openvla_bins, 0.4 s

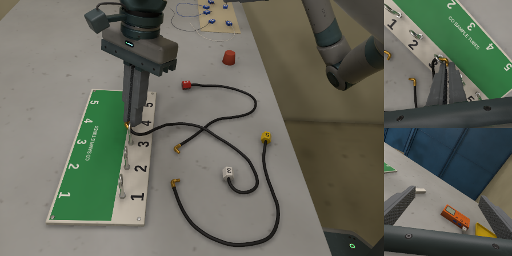R 81 -410 903, -97 17 -19, -23 -88 41, 128. L -113 -20 627, -17 82 55, -82 -43 38, 5. Camera 463, 8 -74 -67

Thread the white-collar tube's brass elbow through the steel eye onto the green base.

128 128 128 128 128 128 255 126 127 129 128 128 128 0
